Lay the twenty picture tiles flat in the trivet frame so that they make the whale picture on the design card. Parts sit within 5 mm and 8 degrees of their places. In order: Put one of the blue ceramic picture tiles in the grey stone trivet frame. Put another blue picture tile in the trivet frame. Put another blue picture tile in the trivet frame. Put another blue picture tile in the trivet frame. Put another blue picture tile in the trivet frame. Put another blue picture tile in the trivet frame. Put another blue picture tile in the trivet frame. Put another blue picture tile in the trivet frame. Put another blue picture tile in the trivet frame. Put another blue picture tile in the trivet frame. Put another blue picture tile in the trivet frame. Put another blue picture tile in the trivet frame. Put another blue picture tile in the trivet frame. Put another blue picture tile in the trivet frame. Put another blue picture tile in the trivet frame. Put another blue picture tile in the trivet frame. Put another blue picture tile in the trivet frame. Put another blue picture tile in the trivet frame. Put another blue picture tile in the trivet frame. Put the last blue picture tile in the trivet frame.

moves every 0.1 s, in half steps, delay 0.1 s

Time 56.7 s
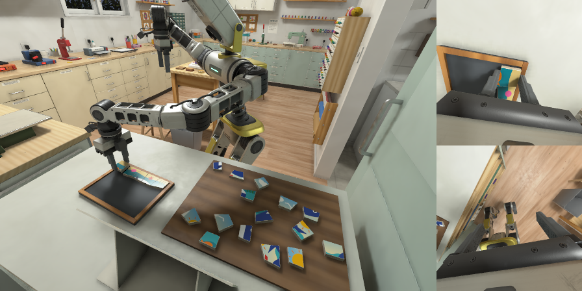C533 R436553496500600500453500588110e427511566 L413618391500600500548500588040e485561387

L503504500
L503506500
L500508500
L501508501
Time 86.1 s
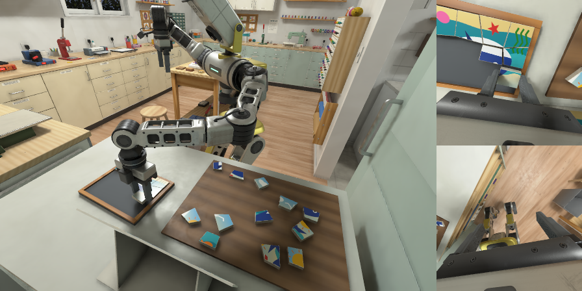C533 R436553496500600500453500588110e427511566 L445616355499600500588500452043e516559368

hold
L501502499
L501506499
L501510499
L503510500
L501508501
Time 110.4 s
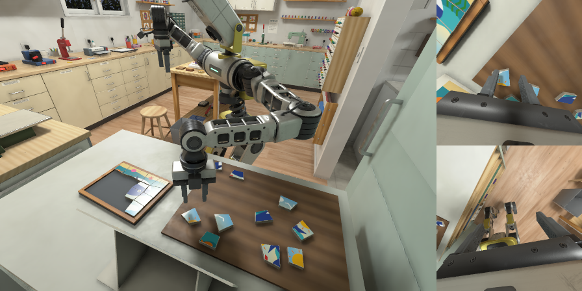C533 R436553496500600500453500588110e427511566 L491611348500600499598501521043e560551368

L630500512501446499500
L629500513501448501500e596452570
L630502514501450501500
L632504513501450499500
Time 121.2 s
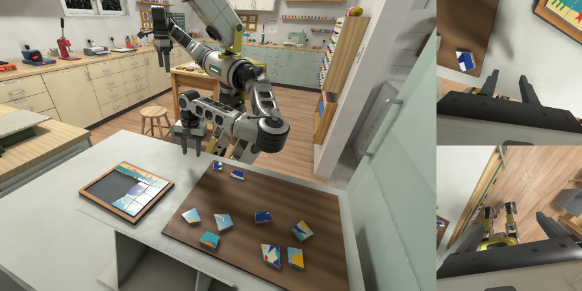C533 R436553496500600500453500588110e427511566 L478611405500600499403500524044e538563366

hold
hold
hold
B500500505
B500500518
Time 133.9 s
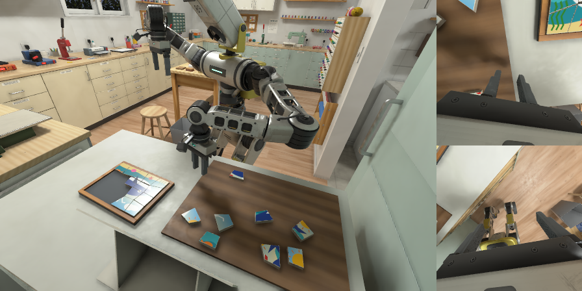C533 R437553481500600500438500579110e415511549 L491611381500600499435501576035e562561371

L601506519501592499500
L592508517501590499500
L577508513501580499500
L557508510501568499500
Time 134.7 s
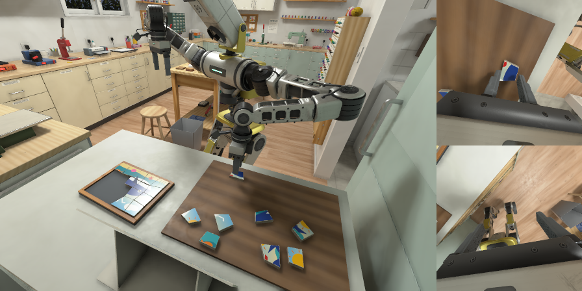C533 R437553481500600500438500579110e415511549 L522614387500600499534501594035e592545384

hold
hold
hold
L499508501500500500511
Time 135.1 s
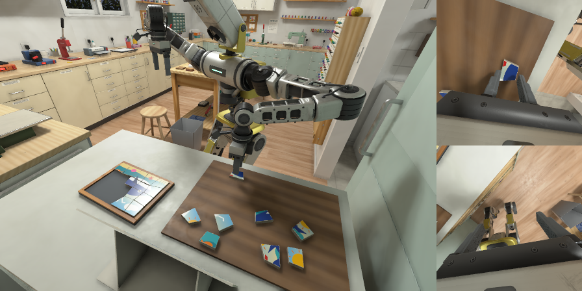C533 R437553481500600500438500579110e415511549 L521614387500600500535500594035e592545384

L499518501
L500524500
L500524500
L500518500
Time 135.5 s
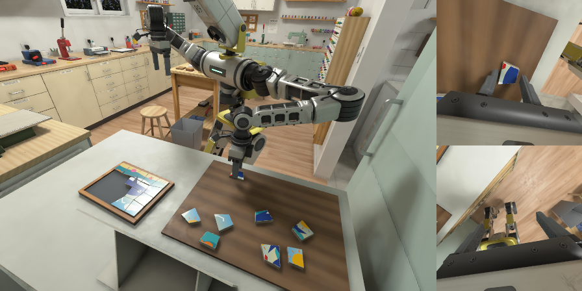C533 R437553481500600500438500579110e415511549 L521618387500600500535500594046e591546383

L500512500
hold
hold
hold
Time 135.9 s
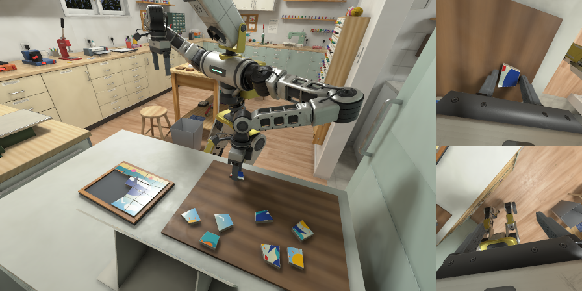C533 R437553481500600500438500579110e415511549 L521620387500600500535500594046e591547383

L500500500500500500485
hold
hold
hold
L500500500500500500493
L500500500500500500504
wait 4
L500490500
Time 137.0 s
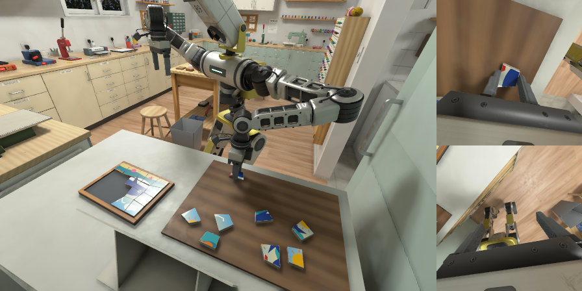C533 R437553481500600500438500579110e415511549 L521620387500600500535500594037e591547383

L500480500
L497472494500498500500
L493468487
L478472468500496500500
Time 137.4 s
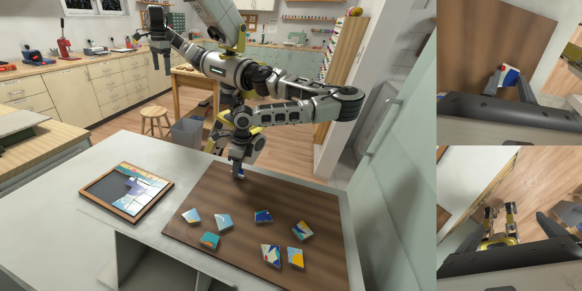C533 R437553481500600500438500579110e415511549 L521615386500600500534500594037e591546384

L462478444500494500500
L448486419500488500500
L437494401500484500500
L431500392499482499500e423538462
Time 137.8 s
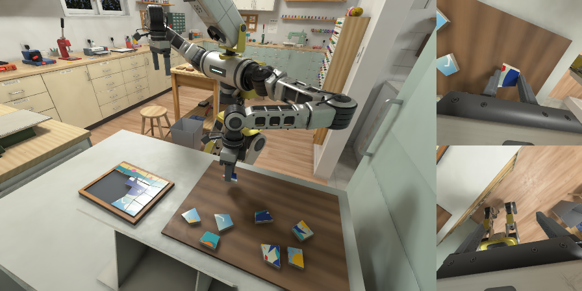C533 R437553481500600500438500579110e415511549 L512611372500600500527500596037e585550379

L430500391497482500500
L430500391497482500500
L433500397497484500500
L443500412497488500500
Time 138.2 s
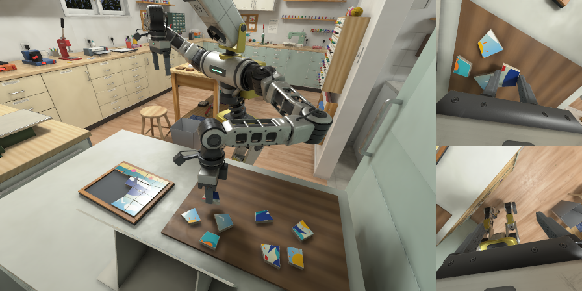C533 R437553481500600500438500579110e415511549 L496611349501600501514499599037e567558372

L458500431497492500500
L474500455497494500500
L487500476
hold
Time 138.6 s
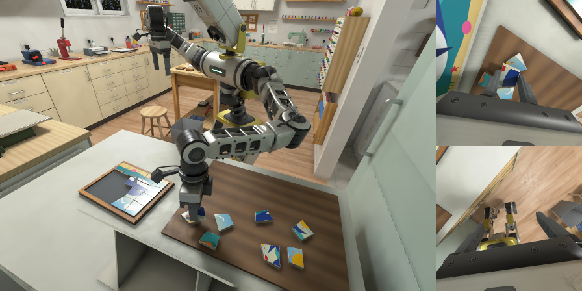C533 R437553481500600500438500579110e415511549 L488611336501600500508500600037e551561369

hold
hold
B500500496
B500500485
B500500470
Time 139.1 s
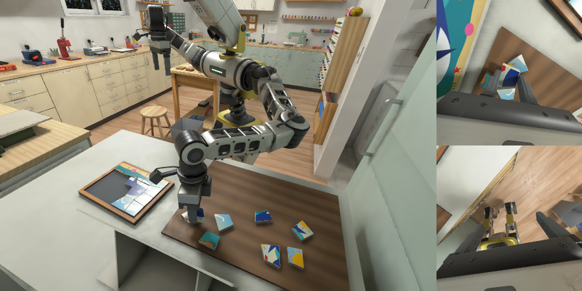C533 R437553481500600500439500579110e416511549 L487611336501600499509501600037e551561369

L496498501 B500500455
R500500503 B500500443
R500500503 B500500434
L499500501 B500500431
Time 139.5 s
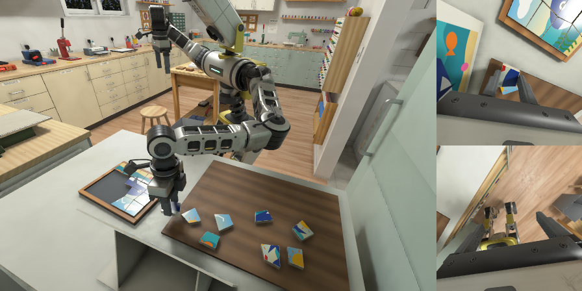C533 R436553492500600500449500586110e423511562 L467611342501600499521500598037e534561367

B500500432
B500500436
R500500500 B500500444
L501500499 B500500456
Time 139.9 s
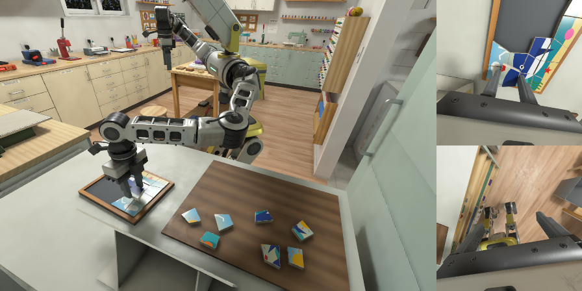C533 R438553510500600500468500595110e440511581 L437611356501600499541500591037e508561367

B500500471
R500500497 L503500497 B500500487
L503500497
hold
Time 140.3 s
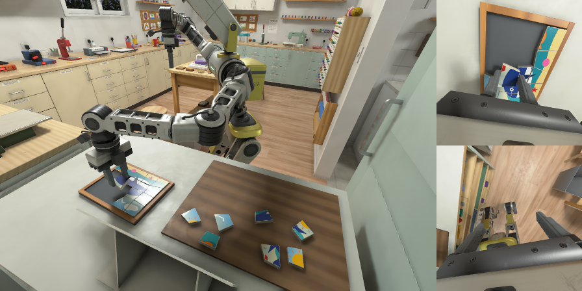C533 R439553518500600499478500597110e448511588 L424611365501600499550501587037e496561369

hold
hold
L500508500
L500518500
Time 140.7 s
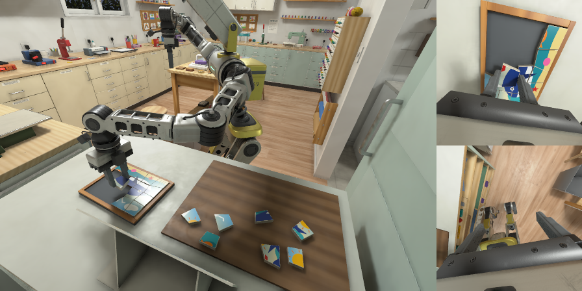C533 R439553518500600500477500597110e448511588 L424611364500600499549501587037e496561368

L500522500
L500518500
L500510500
hold
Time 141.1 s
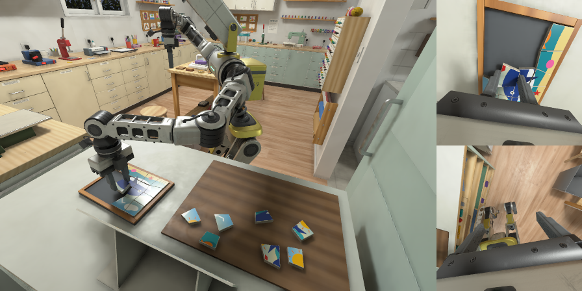C533 R439553518500600500477500597110e448511588 L425615364501600499549501587037e496562369

hold
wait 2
L500502500503500500500
L500506500506502497500
L500508500506502497500
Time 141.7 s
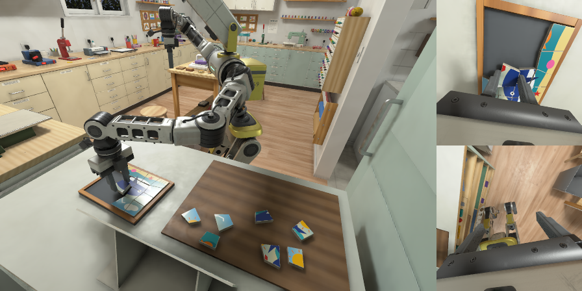C533 R439553518500600500477500597110e448511588 L425616364501600500549499587037e496562369

L499508501
L501508501
L506506503
L504506501503500497500
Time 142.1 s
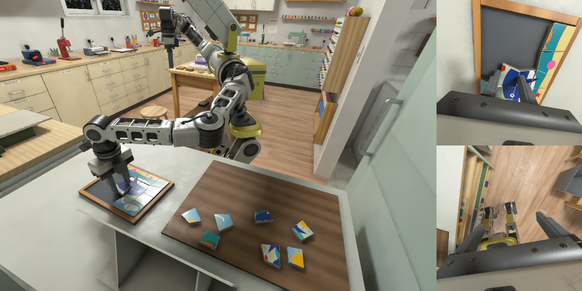C533 R439553518500600500477500597110e448511588 L425617365502600502550497586037e495563369

L501506501508500494500
L500506500510500496500
L500506500
L500506500
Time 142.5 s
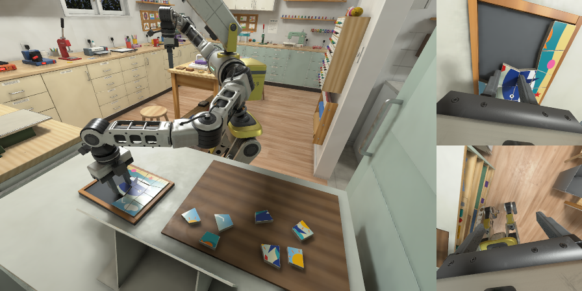C533 R439553518500600500477500597110e448511588 L425619365505600508550491586037e494564370

hold
L500502500
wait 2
L500502500501500499510
L500502500501500499503
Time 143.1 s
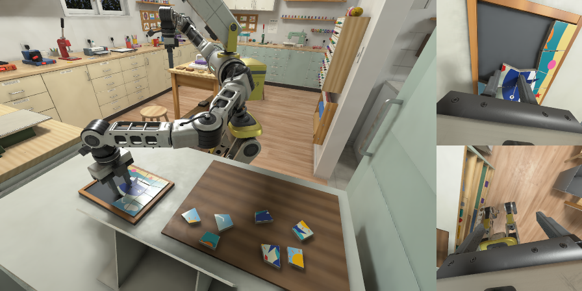C533 R439553518500600500477500597110e448511588 L425619365505600507550491586037e494564370

L500500500500500500500
hold
hold
hold
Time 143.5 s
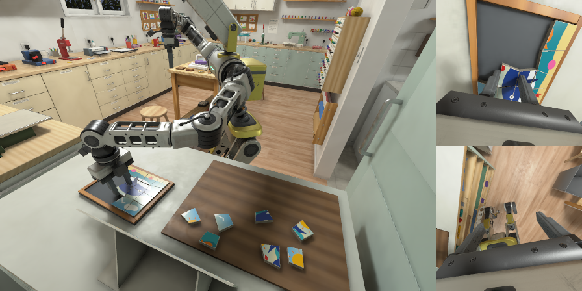C533 R439553518500600500477500597110e448511588 L425619365505600508550491586040e494564370

hold
L500490500
L500480500
L504474499
L513470498500498500500
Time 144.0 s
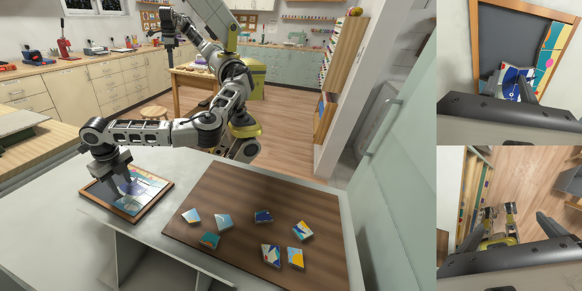C533 R439553518500600500477500597110e448511588 L425617365505600508550491586040e494563370

L535472492497496500500
L561478486496494501500
L589488480494490503500
L608496477492488506500
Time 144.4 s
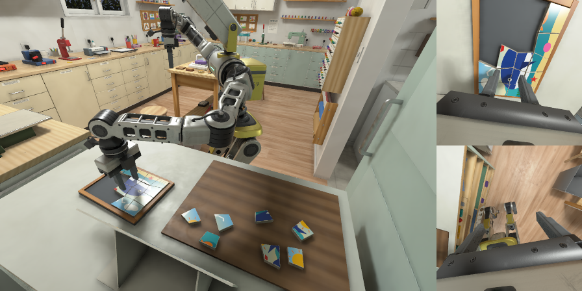C533 R439553518500600500477500597110e448511588 L435611363504600505547494588040e502560366

L618498475492482506500
L623498474494478503500
L623500474497474500500
L624500475500470500500
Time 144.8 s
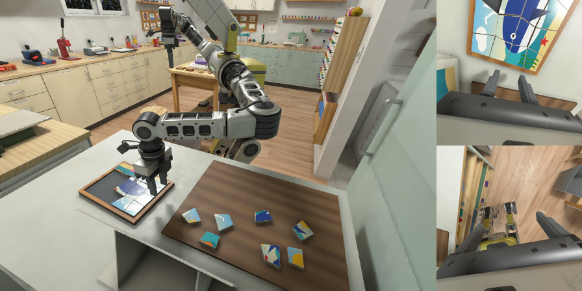C533 R439553518500600500477500597110e448511588 L461611357500600500534500594040e530551363

L624500475500468500500
L624498475500468500500e594436543
L624498475501468499500e586448549
L624500475501470499500e576452554
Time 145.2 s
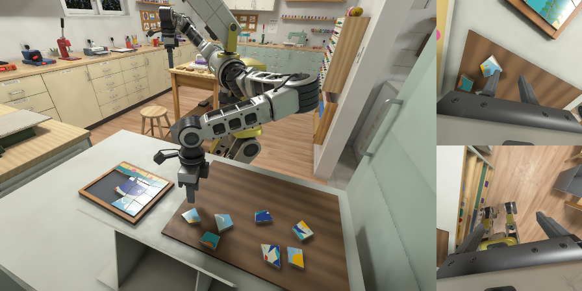C533 R439553518500600500477500597110e448511588 L488611351500600499510501599040e552535370

L624502475500474500500e568456557
L624502475500476500500e562466557
L621506475501480499500e552476553
L616508475501486499500e542484546
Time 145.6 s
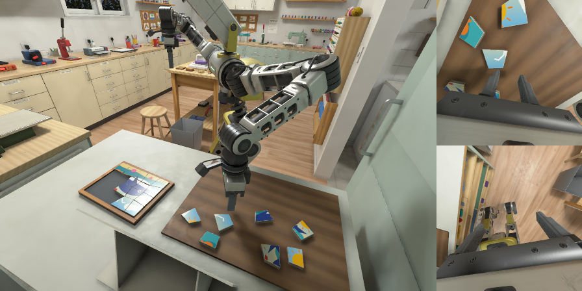C533 R439553518500600500477500597110e448511588 L519612345500600500488500599040e570525385

L596508481499490499500e533492538
L573508484499492499500
L545506491
L521502495
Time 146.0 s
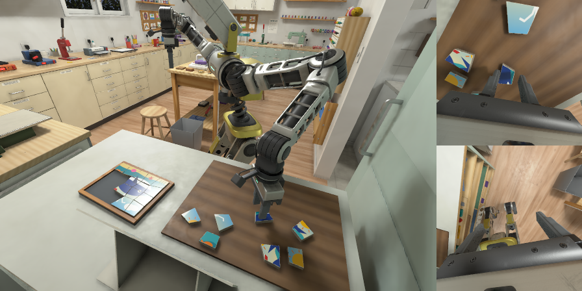C533 R439553518500600500477500597110e448511588 L535613342500600500483501598040e575524391

L507500498
hold
hold
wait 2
L500510500500500500503
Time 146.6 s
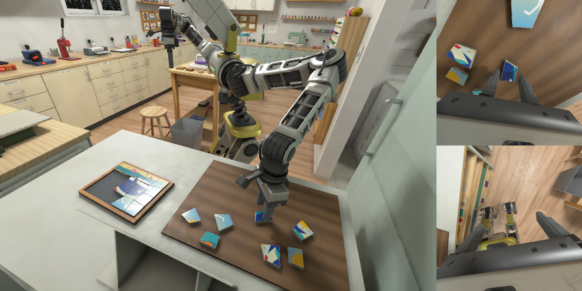C533 R439553518500600500477500597110e448511588 L537613342500600500483501599040e576524391

L501520501
L500524500
L499524501
L499518501
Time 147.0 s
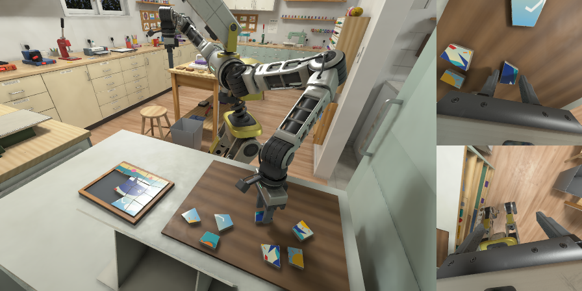C533 R439553518500600500477500597110e448511588 L537617342500600500483500599043e575525390

L500512500
hold
hold
L500500500
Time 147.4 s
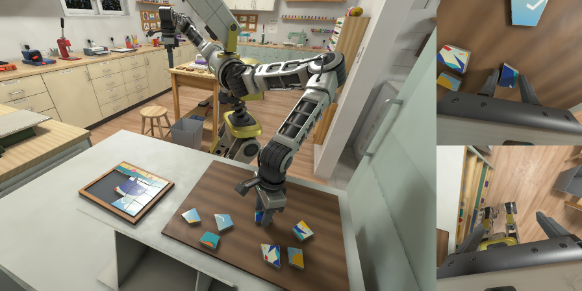C533 R439553518500600500477500597110e448511588 L537620342500600500483501599043e575526389

hold
L500500500500500500484
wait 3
L500500500500500500494
hold
hold
L500490500
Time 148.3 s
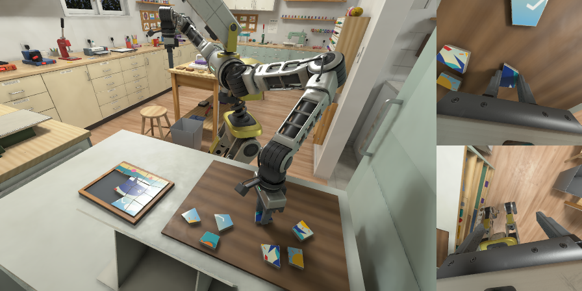C533 R439553518500600500477500597110e448511588 L537620342500600499483501599033e575526389

L500480500
L496472501
L487470504
L468472511500502500500
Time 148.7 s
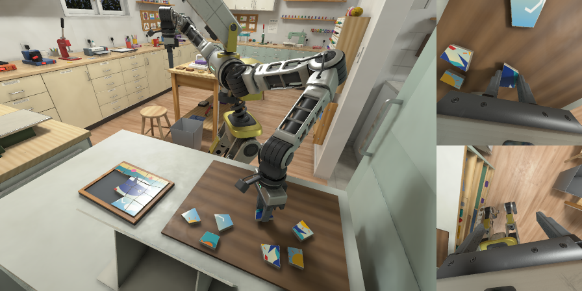C533 R439553518500600500477500597110e448511588 L536616342500600499483501599033e575524390

L444478518500504500500e490498490
L416486524501506501500e480506475
L397496529501508501500e468512461
L387500533500512500500
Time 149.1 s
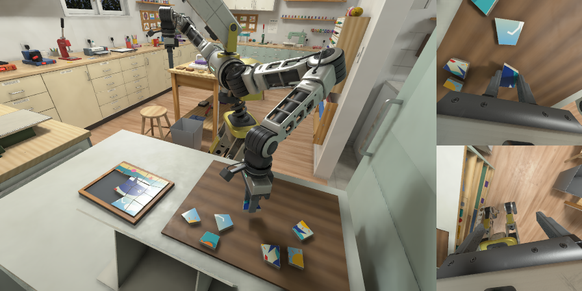C533 R439553518500600500477500597110e448511588 L524611346500600500486500599033e573524388

L382500536500516500500
L382500536500518500500
L382502536500520500500
L383502535500524500500
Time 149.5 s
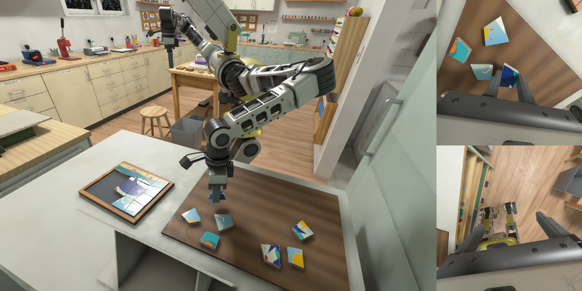C533 R439553518500600500477500597110e448511588 L496611354501600500499500600033e557531374

L382500533500526500500
L380500535500524500500
L382500536500524503500
L382500536500524503500
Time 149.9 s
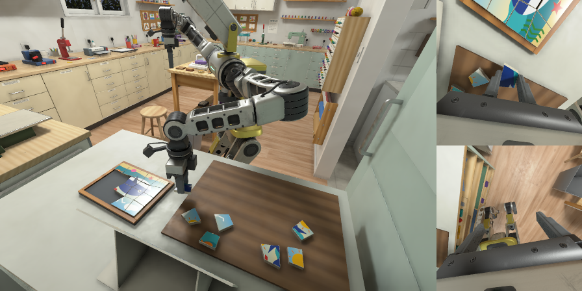C533 R439553518500600500477500597110e448511588 L470611362501600500517500599033e538546364

L382500536500522500500
L380504535500520500500e383560501
L380506535499518501500
L386510535499514501500
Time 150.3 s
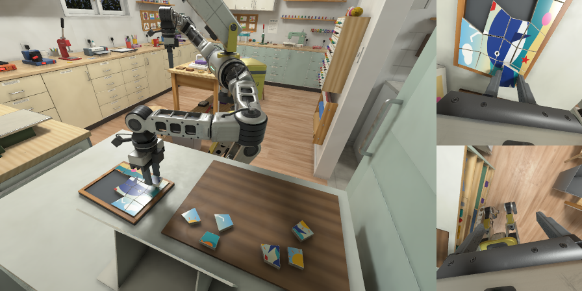C533 R439553518500600500477500597110e448511588 L447612369501600500531500595033e518557363

L392516535499510501500
L409516529499506501500
L433514521499504501500
L461508512500504500500
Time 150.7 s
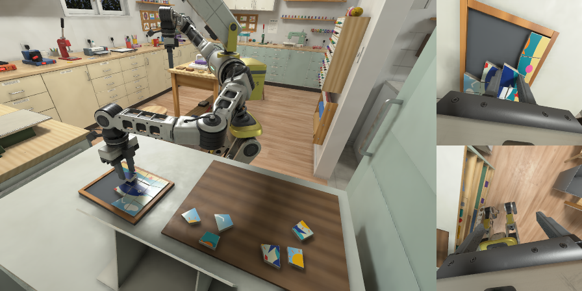C533 R439553518500600500477500597110e448511588 L424614376501600499539500592033e495564370

L482504505500502500500
L493502502
hold
hold
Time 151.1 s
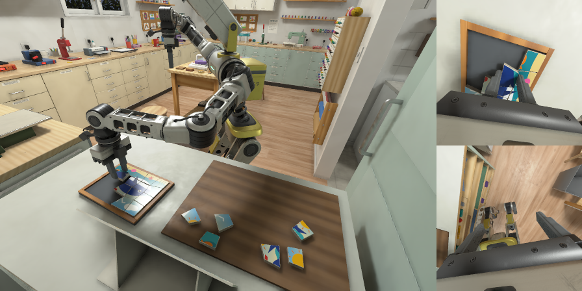C533 R439553518500600500477500597110e448511588 L418615378500600499540501592033e489565372

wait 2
L501502499503500500500
L500504497507500498500
L500506497506500497500
L500508500503500497500
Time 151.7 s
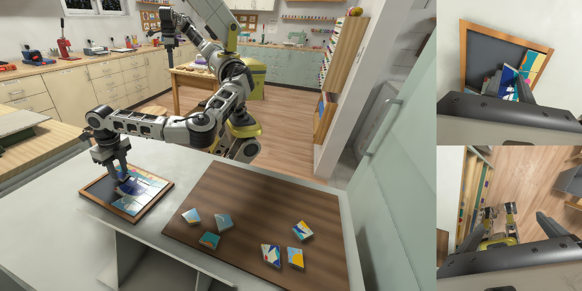C533 R439553518500600500477500597110e448511588 L418616378501600502540498592033e489565373

L501508501
L504506504
L504504504503500500500
L501506501511500497500
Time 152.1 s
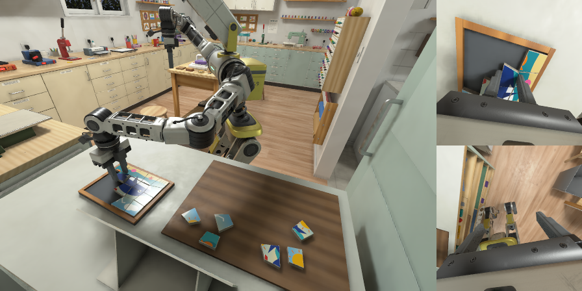C533 R439553518500600500477500597110e448511588 L418618378502600503540496592033e489566373

L500508500513500496500
L500508500
hold
L500504500
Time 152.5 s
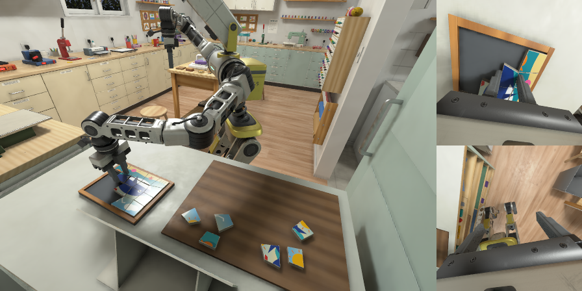C533 R439553518500600500477500597110e448511588 L419619378504599509540490591033e488567373

hold
hold
L500502500500500500510
L500502500500500500503
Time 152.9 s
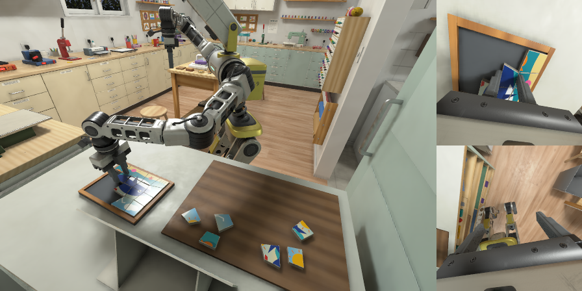C533 R439553518500600500477500597110e448511588 L419619378504600509540490591033e488567373

hold
hold
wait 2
L500492500
L501480499
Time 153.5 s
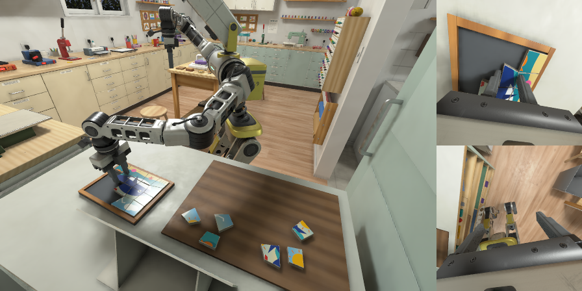C533 R439553518500600500477500597110e448511588 L419619378504599509540490591036e488567373

L504472496500498500500
L510470493499496499500
L529472481497488500500
L550478468497478500500
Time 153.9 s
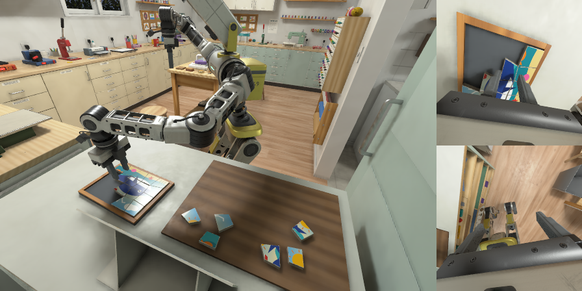C533 R439553518500600500477500597110e448511588 L420613377504600508538491592036e489565372

L573488451493466502500
L588494438489456503500
L599498432489448503500
L602500432492444500500
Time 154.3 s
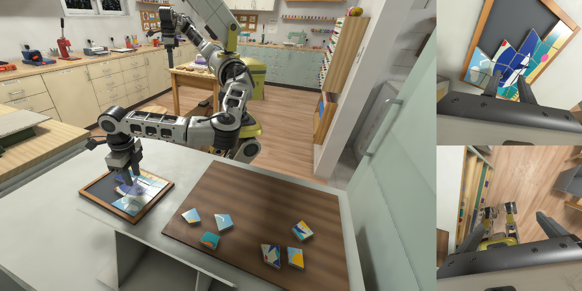C533 R439553518500600500477500597110e448511588 L437611365501600503510497599036e506561366

L603500433496440499500
L603500433499440501500
L603500433500440500500
L603500433501440499500
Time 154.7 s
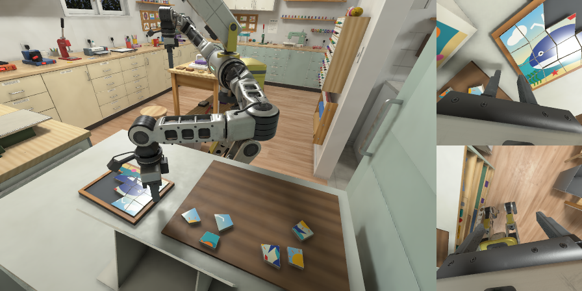C533 R439553518500600500477500597110e448511588 L463611348500600500460500592036e533549363

L603502433500440500500
L603504433500440500500e560456519
L602506434500446500500e548464519
L596508437500452500500e539470518
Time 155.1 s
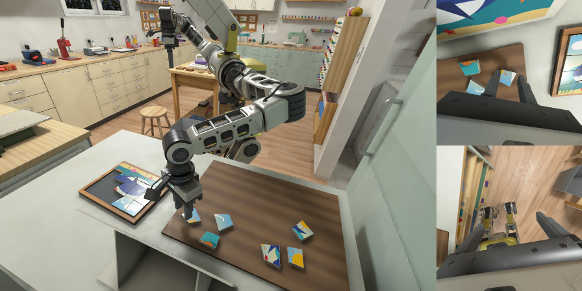C533 R439553518500600500477500597110e448511588 L485612334500600500424500565036e547538367

L581508448499462499500e524478512
L560506461499474499500e517492508
L536504477500486500500e510498504
L517502488500494500500e503494503
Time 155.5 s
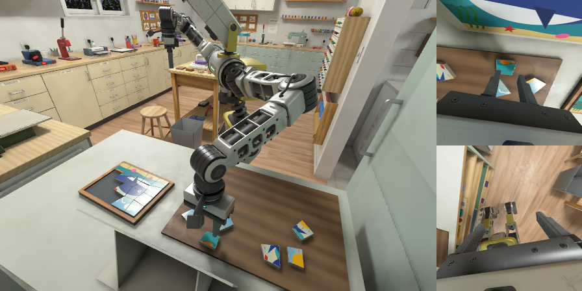C533 R439553518500600500477500597110e448511588 L499613325500600500412500548036e551536370

L507502496e500500500
Le499502499
hold
hold
